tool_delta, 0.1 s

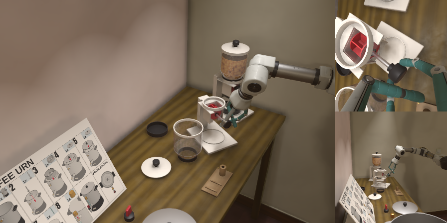R 232 824 1157, -23 88 42, 42 48 -77, 58, tips 0 53 155, 23 12 204, -23 12 205. Base. Camera 986, -1 56 83, 100 1 0

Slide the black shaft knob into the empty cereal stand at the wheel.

R501498501500500500485t500500500i487497497m513496498 B500500500
